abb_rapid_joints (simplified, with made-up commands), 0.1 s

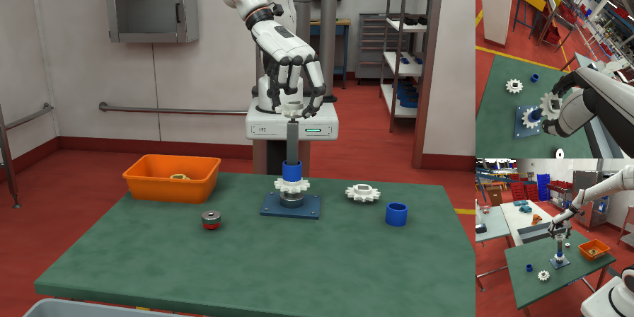R joints 10 2 113 24 63 -102, 555 41 257, 0 0 -100, 60 80 -1, 72, tips 21 19 176, 33 112 178, 9 113 178, -15 61 79, -31 60 72. Torso joints 577. Base. Camera 1603 39 517, -93 -11 -35, -11 99 -2
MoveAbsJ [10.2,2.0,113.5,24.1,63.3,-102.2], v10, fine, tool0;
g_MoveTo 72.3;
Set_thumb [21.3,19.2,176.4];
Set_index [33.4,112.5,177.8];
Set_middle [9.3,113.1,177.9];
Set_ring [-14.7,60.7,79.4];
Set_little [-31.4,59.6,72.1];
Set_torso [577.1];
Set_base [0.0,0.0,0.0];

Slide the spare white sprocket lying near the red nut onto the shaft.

MoveAbsJ [10.3,2.8,114.6,25.8,61.5,-103.5], v100, fine, tool0;
g_MoveTo 57.4;
Set_thumb [22.6,44.9,172.5];
Set_index [32.3,98.8,176.0];
Set_middle [8.1,99.7,175.0];
Set_ring [-14.7,60.8,79.4];
Set_little [-30.8,59.5,72.1];
Set_base [-0.2,0.0,0.0];
